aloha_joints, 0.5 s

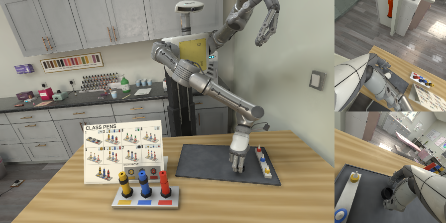R joints 77 27 -103 56 -115 74 -57, 708 -198 28, 0 0 -100, 41 -91 0, 43, tips 14 21 134, 26 80 135, 6 80 135, -11 43 71. L joints 111 2 -31 31 71 -101 81, 694 -204 586, -43 -54 -73, -79 -17 59, 104, tips 9 10 133, 25 -112 135, 6 -113 135, -11 -113 131. Torso joints 893. Base. Camera 1109 -708 593, -83 38 -40, 46 88 -12
[1.938, 0.030, -0.542, 0.549, 1.242, -1.754, 1.406, 1.00, 0.009, 0.010, 0.133, 0.025, -0.112, 0.135, 0.006, -0.113, 0.135, -0.011, -0.113, 0.131, 1.345, 0.470, -1.806, 0.970, -2.009, 1.296, -0.989, 0.41, 0.014, 0.021, 0.134, 0.026, 0.080, 0.135, 0.006, 0.080, 0.135, -0.011, 0.043, 0.071, 0.893, 0.000, 0.000, 0.000]

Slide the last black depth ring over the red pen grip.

[1.938, 0.030, -0.542, 0.548, 1.242, -1.754, 1.406, 1.00, 0.009, 0.010, 0.133, 0.025, -0.112, 0.135, 0.006, -0.113, 0.135, -0.011, -0.113, 0.131, 1.338, 0.461, -1.806, 0.955, -2.012, 1.289, -0.991, 0.26, 0.015, 0.028, 0.134, 0.025, 0.070, 0.135, 0.006, 0.070, 0.135, -0.011, 0.044, 0.070, 0.893, 0.000, 0.000, 0.000]
